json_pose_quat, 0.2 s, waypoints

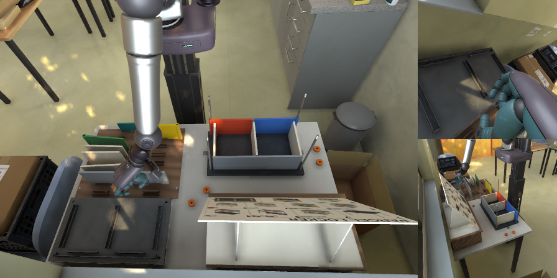R 570 -91 169, 2 1 -100, 52 -86 0, 17, tips 17 24 106, 17 68 107, 6 43 74, -10 40 66, -21 39 59. Base. Camera 885 210 917, -57 -7 -82, -3 100 -6
{"arm": {"position": [0.570, -0.091, 0.169], "rotation": [0.002, -0.963, -0.268, -0.010], "gripper": 0.017, "thumb": [0.017, 0.024, 0.106], "index": [0.017, 0.068, 0.107], "middle": [0.006, 0.043, 0.074], "ring": [-0.010, 0.040, 0.066], "little": [-0.021, 0.039, 0.059]}, "base": [0.000, 0.000, 0.000]}

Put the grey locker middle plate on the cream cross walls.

{"arm": {"position": [0.604, -0.130, 0.139], "rotation": [0.001, -0.987, -0.162, -0.008], "thumb": [0.017, 0.025, 0.106], "index": [0.017, 0.070, 0.108], "middle": [0.006, 0.043, 0.075], "ring": [-0.010, 0.040, 0.065], "little": [-0.021, 0.040, 0.060]}}
